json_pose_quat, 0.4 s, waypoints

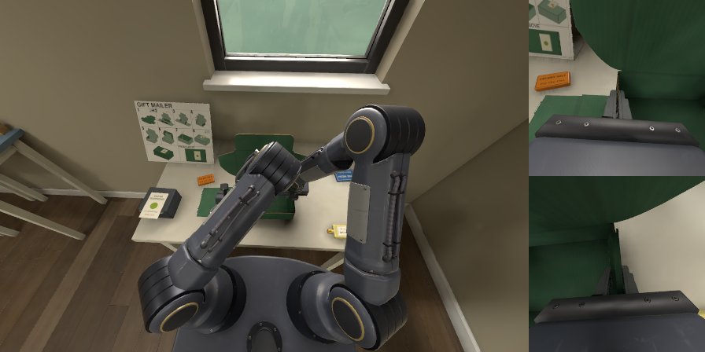R 453 -87 44, 21 1 -98, 3 -100 0, 19. L 464 157 67, 88 0 -48, 0 -100 0, 2. Base. Head 3 54. Camera 45 4 749, 59 4 -81, 6 -100 0
{"right": {"position": [0.453, -0.087, 0.044], "rotation": [0.001, -0.994, -0.015, -0.105], "gripper": 0.019}, "left": {"position": [0.464, 0.157, 0.067], "rotation": [0.002, 0.859, 0.000, 0.512], "gripper": 0.002}, "base": [0.000, 0.000, 0.000], "head": [0.061, 0.943]}

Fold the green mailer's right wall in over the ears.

{"right": {"position": [0.454, -0.089, 0.045], "rotation": [0.005, -0.994, -0.017, -0.105], "gripper": 0.007}, "left": {"position": [0.463, 0.155, 0.059], "rotation": [0.001, 0.857, -0.001, 0.515], "gripper": 0.000}, "base": [0.000, 0.000, 0.001], "head": [0.060, 0.943]}
